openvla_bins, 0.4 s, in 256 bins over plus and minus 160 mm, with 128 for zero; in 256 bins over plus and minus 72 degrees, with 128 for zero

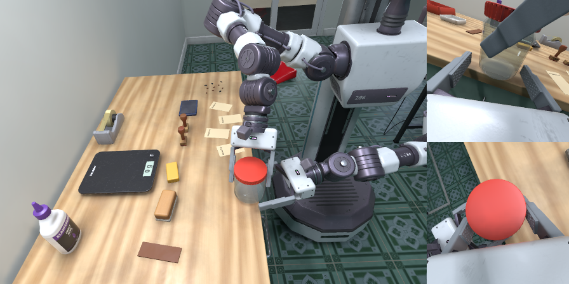R 94 100 650, -8 99 11, -97 -10 20, 83. L 118 126 682, -97 25 -1, -18 -66 73, 104. Camera 591, -7 -73 -68

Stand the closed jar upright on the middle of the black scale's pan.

81 93 112 133 142 139 191 189 106 123 128 128 128 255
